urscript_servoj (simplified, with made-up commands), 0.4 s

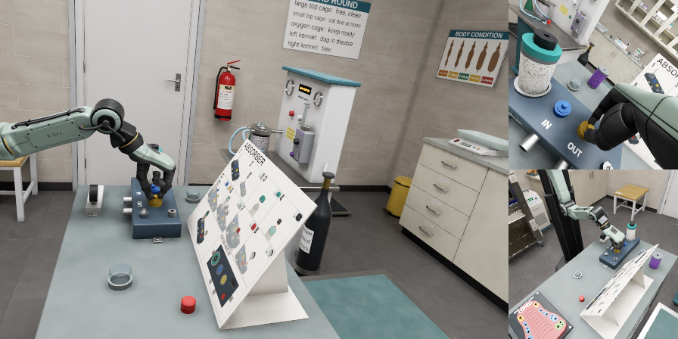R joints -27 11 101 11 -74 -16, 556 308 79, 2 3 -100, 72 69 4, 2, tips 19 41 148, 22 70 150, 8 54 76, -13 52 67. Torso joints 791. Base. Camera 1038 -528 524, -23 92 -33, 95 29 15
servoj([-0.4702, 0.1895, 1.7562, 0.1993, -1.2927, -0.2782])
rq_move(250)
set_thumb([0.019, 0.041, 0.148])
set_index([0.022, 0.070, 0.150])
set_middle([0.008, 0.054, 0.076])
set_ring([-0.013, 0.052, 0.067])
set_torso([0.791])
set_base([0.000, 0.000, 0.0000])

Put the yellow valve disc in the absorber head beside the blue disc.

servoj([-0.4705, 0.1885, 1.7548, 0.1987, -1.2912, -0.2786])
rq_move(220)
set_thumb([0.019, 0.032, 0.148])
set_index([0.020, 0.080, 0.150])
set_middle([0.008, 0.053, 0.082])
set_ring([-0.013, 0.050, 0.075])
set_base([0.000, 0.000, -0.0003])
